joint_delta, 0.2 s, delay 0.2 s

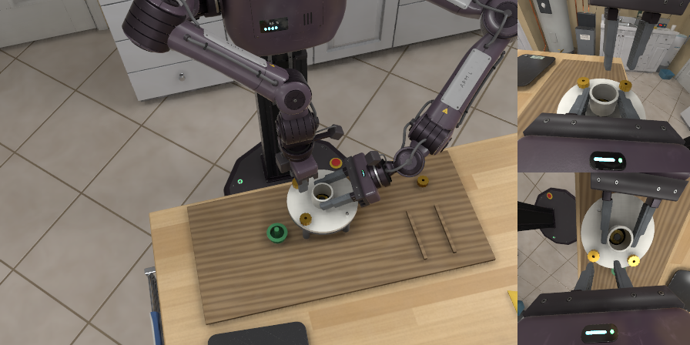R joints 127 12 -130 107 -50 26 -100, 443 -44 156, 0 0 -100, 98 21 0, 36. L joints 81 50 -116 100 -1 33 -119, 468 6 113, 0 -94 -34, -100 0 0, 49. Torso joints 832. Base. Camera 1159 -160 1366, -53 2 -85, 17 98 -8

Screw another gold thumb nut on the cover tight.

R528491482535537500096500 L501501500501499499501490 B500500500
